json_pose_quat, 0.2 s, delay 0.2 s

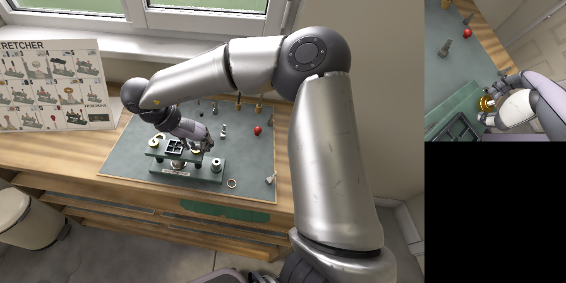R 436 -94 928, 0 0 -100, -38 -93 0, 31, tips 13 17 105, 20 61 105, 6 61 105, -8 34 55. Base. Head -20 51. Camera 122 -26 1349, 59 -22 -78, -34 -94 0
{"arm": {"position": [0.436, -0.094, 0.928], "rotation": [0.002, -0.981, 0.192, -0.001], "gripper": 0.031, "thumb": [0.013, 0.017, 0.105], "index": [0.020, 0.061, 0.105], "middle": [0.006, 0.061, 0.105], "ring": [-0.008, 0.034, 0.055]}, "base": [0.000, 0.000, 0.000], "head": [-0.351, 0.895]}

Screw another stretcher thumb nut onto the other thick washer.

{"arm": {"position": [0.436, -0.095, 0.928], "rotation": [0.001, -0.943, -0.333, 0.000], "gripper": 0.032, "thumb": [0.013, 0.018, 0.105], "ring": [-0.009, 0.034, 0.055]}}
